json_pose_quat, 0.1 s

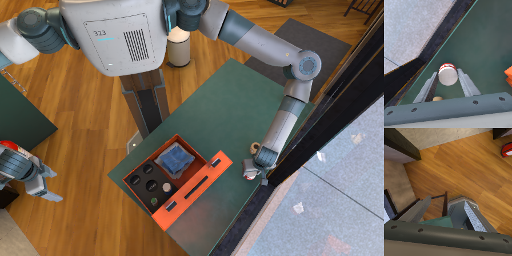R 422 -397 183, 0 0 -100, -97 -26 0, 100. L 495 435 35, -9 1 -100, -9 -100 0, 57. Base. Camera 790 96 1103, -48 10 -87, 21 98 -1
{"right": {"position": [0.422, -0.397, 0.183], "rotation": [0.002, 0.794, -0.608, -0.001], "gripper": 0.100}, "left": {"position": [0.495, 0.435, 0.035], "rotation": [0.002, -0.998, 0.047, 0.043], "gripper": 0.057}, "base": [0.000, 0.000, 0.000]}

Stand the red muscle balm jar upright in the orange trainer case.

{"left": {"position": [0.495, 0.434, 0.036], "gripper": 0.049}}
